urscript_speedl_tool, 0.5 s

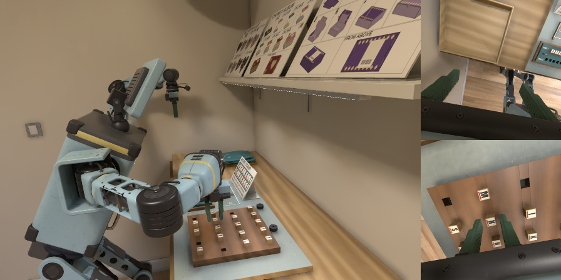R -23 487 850, -1 100 0, 99 0 14, 32. L -208 203 1472, 0 100 0, 16 0 -99, 110. Base. Camera 554, -2 24 97, 100 8 0

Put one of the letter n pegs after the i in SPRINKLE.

speedl(in_tool([0.000, 0.000, 0.019, 0.00, 0.00, 0.00]), a=5) # right
rq_move(182) # right
speedl(in_tool([0.000, 0.000, 0.000, 0.00, 0.00, 0.00]), a=5) # left
rq_move(0) # left
set_base([0.000, 0.000, 0.000])
